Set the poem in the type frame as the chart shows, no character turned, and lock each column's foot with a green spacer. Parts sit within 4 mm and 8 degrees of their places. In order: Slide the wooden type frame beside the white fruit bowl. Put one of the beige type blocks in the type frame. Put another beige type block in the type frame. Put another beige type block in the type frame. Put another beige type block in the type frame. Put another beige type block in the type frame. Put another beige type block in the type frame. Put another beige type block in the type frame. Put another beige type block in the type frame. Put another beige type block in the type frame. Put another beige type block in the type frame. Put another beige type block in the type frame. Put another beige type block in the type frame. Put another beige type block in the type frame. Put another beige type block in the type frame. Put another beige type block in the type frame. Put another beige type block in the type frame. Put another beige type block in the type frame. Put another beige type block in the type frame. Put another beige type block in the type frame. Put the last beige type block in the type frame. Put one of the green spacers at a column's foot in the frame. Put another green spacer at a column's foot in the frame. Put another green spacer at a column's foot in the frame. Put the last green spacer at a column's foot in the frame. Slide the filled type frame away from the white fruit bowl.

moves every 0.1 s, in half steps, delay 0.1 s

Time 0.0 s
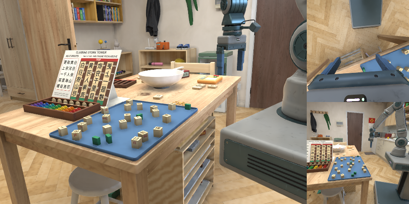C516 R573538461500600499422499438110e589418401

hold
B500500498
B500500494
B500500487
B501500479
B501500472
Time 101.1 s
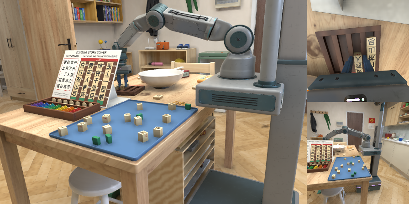C516 R454574597500600500406500533031e512478540

R541468468500490500507
R561484450500484500500
R576496430500478500500
R583500413500474500500
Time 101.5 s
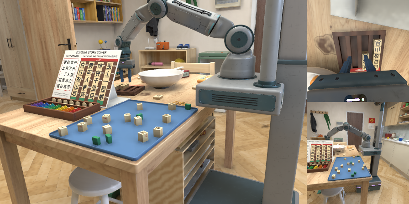C516 R464568588500600500403500524038e517462533

R582500402501472498500e536422443
R579500394499472497500e538430442
R572500388499472497500
R567500386499472497500
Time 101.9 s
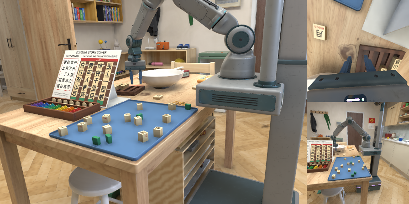C516 R479568571500600500400500507038e523450524

R560500381500472500500
R554500379500472500500
R551498378501472498500
R547500377499474497500
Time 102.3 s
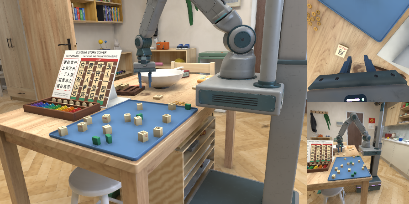C516 R492568546499600500401499486038e532438513

R542500373498474499500
R537500373498472499500
R536500372500472500500
R532500371500472500500
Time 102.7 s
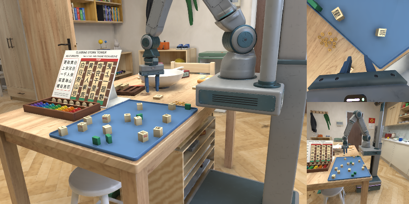C516 R502568517500600500407500464038e541431498

R530500370500472500500
R528500370498472499500
R526502369498472499500
R524502370500472500500
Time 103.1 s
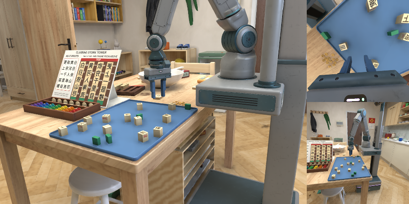C516 R508568493500600500414500448038e545430488

R522506376500474500500
R518510385498476499500
R514514409498480499500
R509516435500486500500
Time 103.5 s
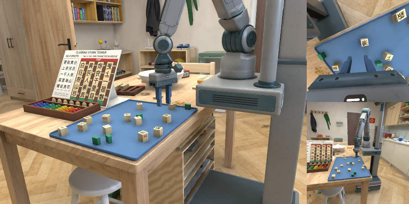C516 R513570468500600500426500433038e550431474

R506512460500492500500
R502506484
hold
R499500502
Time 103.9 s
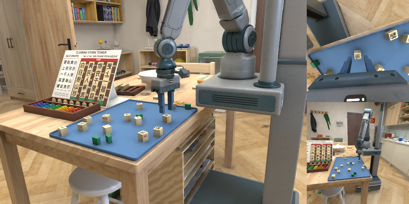C516 R514572458500600501431500428038e550434468

hold
hold
hold
R499516502
R499532502500498500500
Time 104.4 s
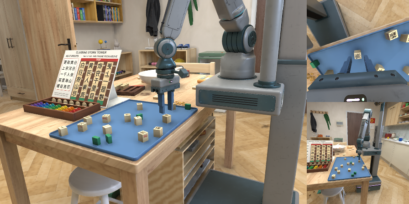C516 R514572458500600500431500428038e549434469

R499538502
R500530500
R502518501
hold
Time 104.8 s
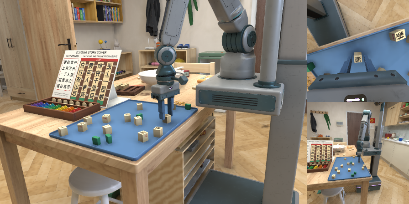C516 R514579459500600500431500427038e544438467

hold
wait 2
R500500500500500500478
hold
hold
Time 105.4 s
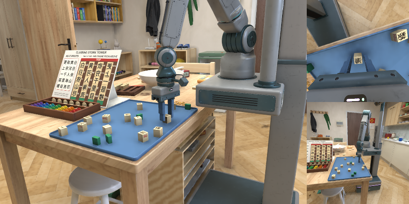C516 R514580459500600500431500427038e544438467

hold
hold
hold
R500496500
R500478500
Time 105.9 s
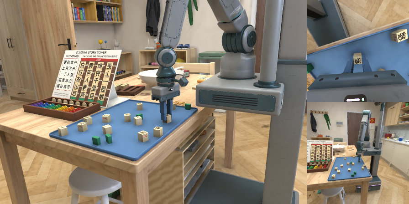C516 R514580459500600500431500427023e544438467

R499458502500500500490
R500448506500498500500
R498448516500494500500
R495458537500486500500
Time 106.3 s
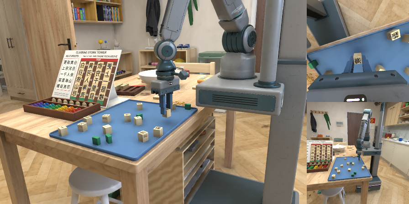C516 R514571460500600500432500427023e551432471

R492468559500478500500
R484484586500468500500
R480494608501458498500
R477500623503452499500
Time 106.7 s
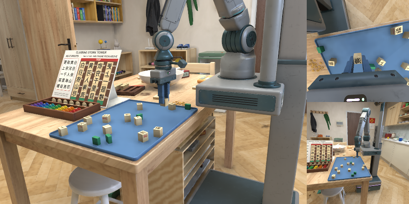C516 R511566473500600500447500415023e550428484

R472500630502450501500
R469500631502448501500
R467500633500448500500
R465500632500448500500
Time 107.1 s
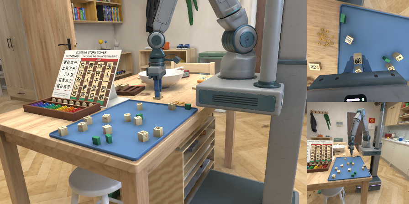C516 R506566497500600500477500403023e546428497

R463500631502448501500
R460500628503448499500
R456500627503448499500e483522577
R452500627502448501500e483526577
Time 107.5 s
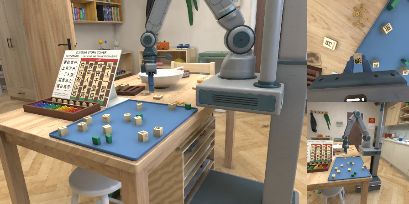C516 R497566527501600500519500402023e541432520

R448500626502448501500e484532579
R441500621500448500500e484538579
R436500617500448500500
R431500615502448501500
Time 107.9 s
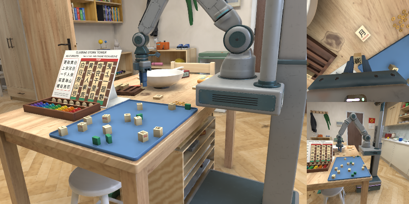C516 R485566553501600500554499416023e537440537

R426500611502448501500
R417502606502448501500
R413504598501450503500
R414508584501454503500
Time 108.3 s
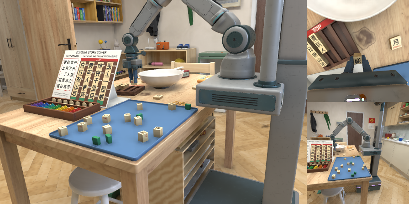C516 R469566575501600500581499442023e532455551

R420510569502460501500
R434514546500470500500
R453514530500478500500
R476508515
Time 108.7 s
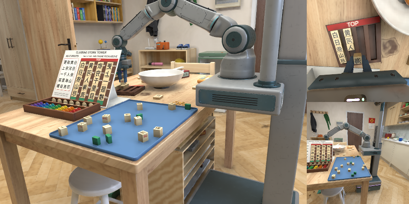C516 R453568588501600499594499465023e525471558

hold
hold
hold
hold
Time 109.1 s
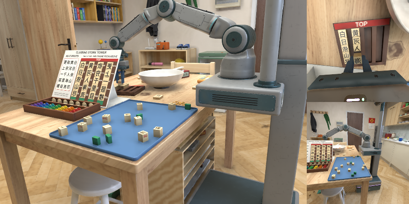C516 R451569589500600500595500468023e524473558

R501512498
R501526498
R500536500
R500536500
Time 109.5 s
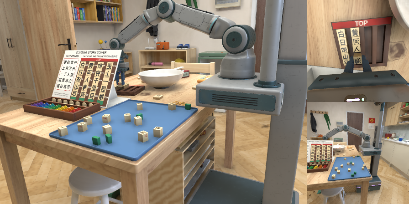C516 R452572589500600500595499467023e524474558

R501524503
R502512505
hold
R501502503
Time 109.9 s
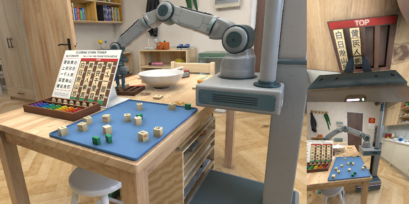C516 R452577590500600500595500467023e523477559

R500506500
R502510501
hold
hold
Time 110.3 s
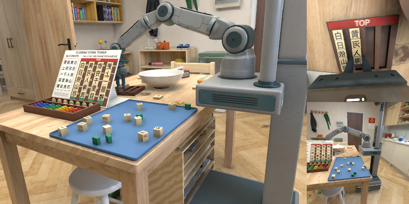C516 R452578590500600500595500467023e523478559

hold
R502502501500498500510
R502502501500498500508
R500502500500500500500
hold
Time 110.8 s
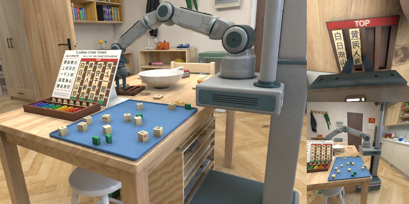C516 R452578590500600500595500468031e523478559

R500486500
R500464500
R508450495500498500500
R524454485500496500500
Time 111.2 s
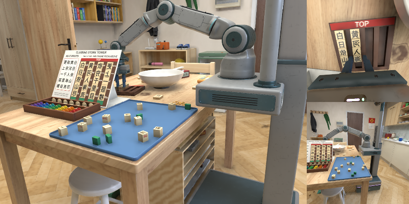C516 R452572589500600500595500468031e524474558

R544468471500492500507
R565484456500486500500
R583496436500482500500
R593498419500480500500
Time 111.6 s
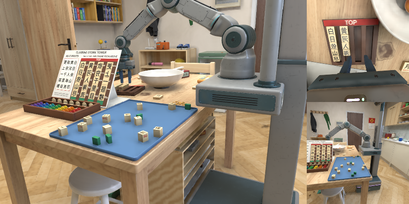C516 R463568583500600500597500475038e530463557

R594498404498478499500
R588500393499476497500
R577502387499476497500
R566500382500478500500
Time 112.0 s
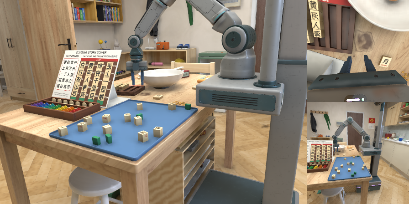C516 R482568563500600500600500491038e540447550

R560500377500478500500
R552500374498478499500
R543500369499476497500
R535500368499476497500
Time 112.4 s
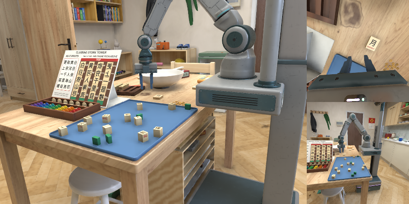C516 R494568537500600500600500507038e543437538

R528500365498478499500
R521500365500478500500
R517500364500478500500
R511500364498476499500
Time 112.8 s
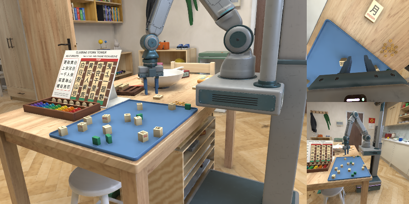C516 R500568509500600501597500524038e541433524

R507500364498476499500
R500500364500478500500
R497500363500478500500e481510423
R492500363498478499500e480516427
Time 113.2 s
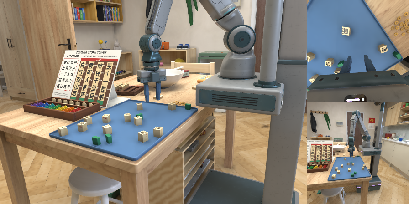C516 R501568481500600501592500540038e538433508

R491500365498478499500e478522432
R488500364500478500500
R485500365500476500500
R481502365498476499500
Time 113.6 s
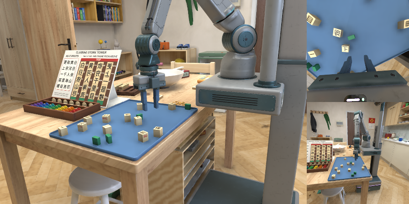C516 R499568453500600501584499554038e533437493

R480506374497478501500
R480510384499482502500
R483514407499486502500
R486516433500490500500
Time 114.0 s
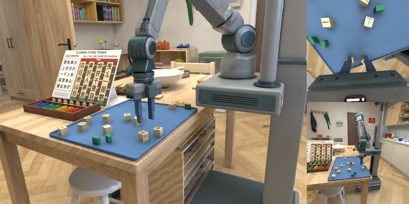C516 R495570427500600500575500566038e527446480

R492514463500492500500
R497506484
hold
hold
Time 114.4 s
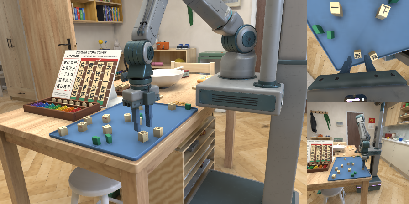C516 R494572420500600501572499569038e525452474

hold
R500500500
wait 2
R502516501
R501532503
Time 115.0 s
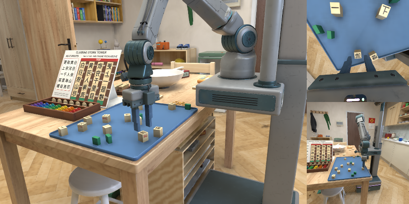C516 R494572420500600500572500569038e525452474

R501538503
R502530501
R503516499
hold
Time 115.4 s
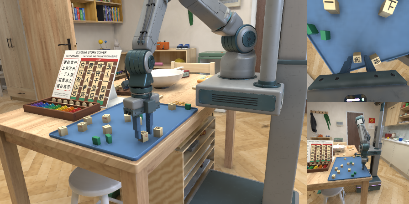C516 R494579420500600500572499569038e523455472

hold
hold
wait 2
R497500501500500500478
hold
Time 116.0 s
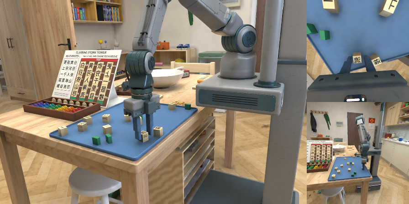C516 R494579420500600500572500569023e523456472

hold
hold
R500496500
R500478500500498500490
R502458501
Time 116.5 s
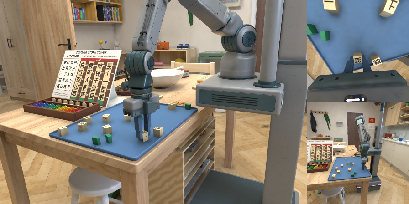C516 R494579420500600501572499569023e523456472

R504448508498502499500
R505448517498504499500
R506458536500506500500
R511470557500510500500
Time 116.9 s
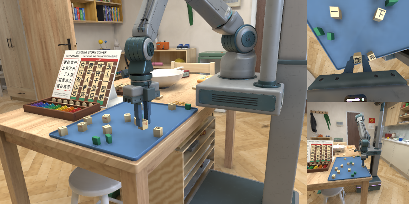C516 R494569423500600500573500569023e526449477

R515484588500516500500
R517494611500520500500
R518498626501522498500
R517500634501522498500
